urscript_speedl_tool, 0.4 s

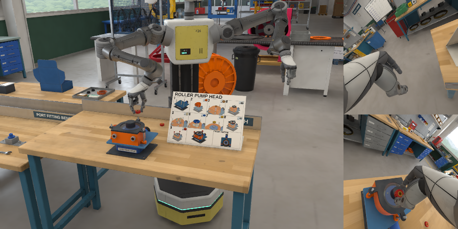R -193 557 1538, 0 100 1, -91 0 -40, 13, tips 15 30 134, 16 69 135, 7 48 68, -11 46 60. L 657 478 1770, -1 100 0, -18 0 98, 24, tips 14 -23 134, 16 -79 135, 7 -47 80, -11 -44 72. Base. Camera 1638, -1 35 93, 100 2 0

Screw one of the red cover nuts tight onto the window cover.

speedl(in_tool([0.162, -0.005, 0.021, 0.00, 0.00, -0.58]), a=5) # right
rq_move(255) # right
set_thumb([0.000, 0.000, 0.000]) # right
set_index([0.000, 0.000, 0.000]) # right
set_middle([0.000, 0.000, 0.000]) # right
set_ring([0.000, 0.000, 0.000]) # right
speedl(in_tool([0.000, 0.000, 0.000, 0.00, 0.00, 0.00]), a=5) # left
rq_move(196) # left
set_thumb([0.000, 0.000, 0.000]) # left
set_index([0.000, 0.000, 0.000]) # left
set_middle([0.000, 0.000, 0.000]) # left
set_ring([0.000, 0.000, 0.000]) # left
set_base([0.000, 0.000, 0.000])
